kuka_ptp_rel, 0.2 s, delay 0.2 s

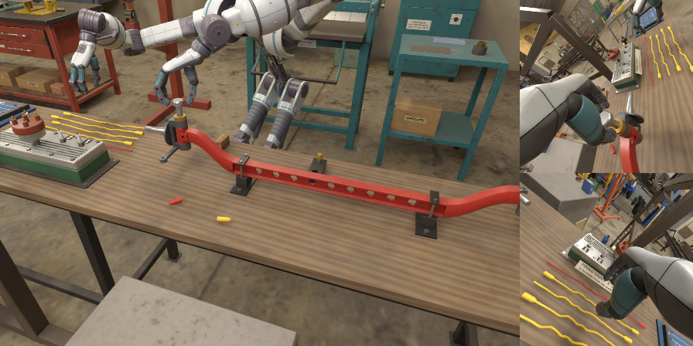R joints 100 48 -47 100 62 -83 17, 826 -255 1023, 3 -6 -100, 93 37 0, 55, tips 21 21 153, 30 96 155, 6 96 154. L joints -4 132 33 104 120 -29 -11, 791 254 1090, 18 3 -98, -73 68 -11, 50, tips 21 -23 153, 30 -94 155, 6 -93 154. Torso joints 358. Base. Camera 1494 1160 1578, -64 -51 -58, -62 78 -1

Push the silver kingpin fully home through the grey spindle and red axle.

R: PTP_REL {A1 -0.04, A2 0.09, A3 0.05, A4 0.08, A5 0.05, A6 0.03, A7 0.00}
L: PTP_REL {A1 -1.05, A2 -0.68, A3 1.84, A4 -2.31, A5 3.73, A6 -5.76, A7 -2.22}
L: GRIP(40.2)
L: SET_thumb({thumb_x 0.1, thumb_y -5.6, thumb_z -1.0})
L: SET_index({index_x 0.0, index_y 2.9, index_z -1.0})
L: SET_middle({middle_x 0.0, middle_y 0.2, middle_z 0.0})
